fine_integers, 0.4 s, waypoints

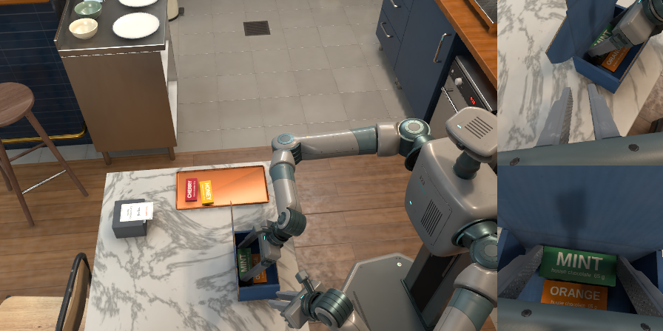R 716 -43 69, 56 -9 -82, -15 -99 0, 109. L 668 172 203, 35 -53 -77, -83 -55 0, 24. Base. Camera 870 715 1439, -15 -64 -75, -97 23 -1
71605,-4326,6883,29447,-2209,9218,10949,66810,17191,20301,23650,-12672,8569,2375,0,0,0

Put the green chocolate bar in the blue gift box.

71858,-4386,3336,29444,-2204,9200,12449,66769,17166,20340,23658,-12685,8563,2375,4,9,-1
